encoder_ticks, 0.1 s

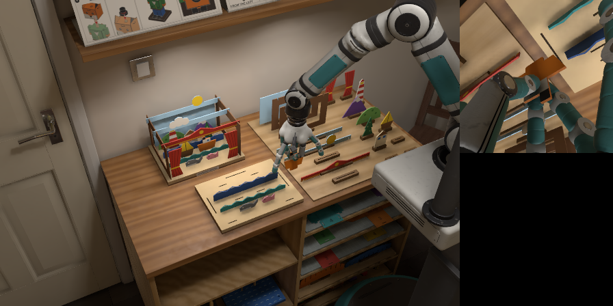R joints -37 30 114 -2 35 39, 451 289 138, 2 -1 -100, 100 -1 2, 1, tips 0 -7 146, 90 -29 145, 6 7 148, -6 7 148, -89 -29 145. Torso joints 743. Base. Camera -556 977 1213, 69 -31 -66, -44 -90 -3
1628,2392,3342,2027,2449,2491,1,0,-7,146,90,-29,145,6,7,148,-6,7,148,-89,-29,145,743,0,0,2048

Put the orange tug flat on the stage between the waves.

1571,2459,3248,2027,2471,2547,0,0,1,142,90,-29,145,-2,-2,141,2,-2,141,-89,-29,145,743,0,0,2048
